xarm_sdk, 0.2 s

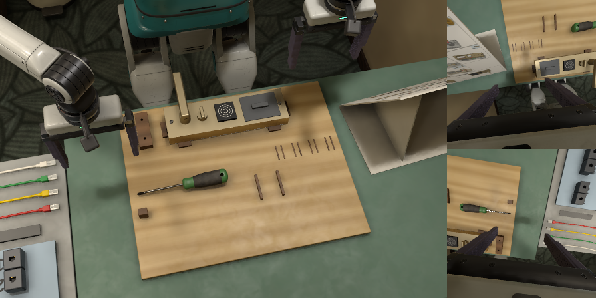R 461 -260 960, 1 0 -100, 0 -100 0, 128. L 339 234 994, 0 0 -100, 0 -100 0, 128. Base. Camera 957 -140 1904, -43 12 -89, 21 98 3
right.set_servo_cartesian([461.1, -259.8, 960.1, -179.9, -0.8, -0.1])
right.set_gripper_position(849)
left.set_servo_cartesian([339.0, 233.9, 993.5, 180.0, 0.0, 0.1])
left.set_gripper_position(848)
base.move(0.0, 0.0, 0.0)

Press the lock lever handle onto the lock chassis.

finish()
